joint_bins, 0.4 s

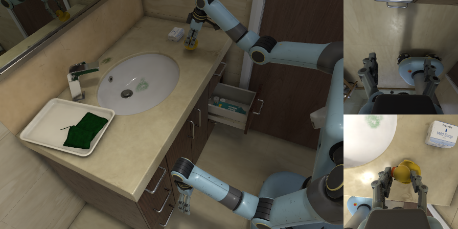R joints 79 12 55 7 -104 -21, 745 -358 547, 34 -2 -94, 21 -97 10, 46. L joints 27 0 91 0 -115 0, 476 242 222, -12 0 -99, 0 -100 0, 104. Torso joints 236. Camera 281 602 1241, 36 -55 -76, -89 -46 -9

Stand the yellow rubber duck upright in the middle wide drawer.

95 155 191 133 117 170 90 128 128 128 128 128 128 255 128
